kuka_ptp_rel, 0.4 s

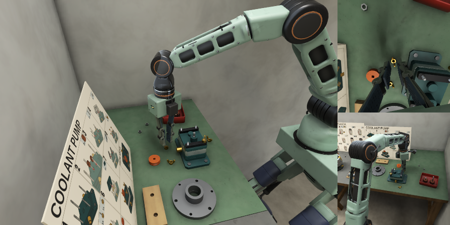R joints 0 35 -19 82 12 65 47, 575 -123 49, 0 0 -100, -92 -38 0, 18. Torso joints 243. Base. Camera 687 426 522, -19 -82 -54, -97 23 -2

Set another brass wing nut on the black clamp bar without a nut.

PTP_REL {A1 0.14, A2 1.03, A3 0.27, A4 0.95, A5 0.34, A6 -1.95, A7 -0.25}
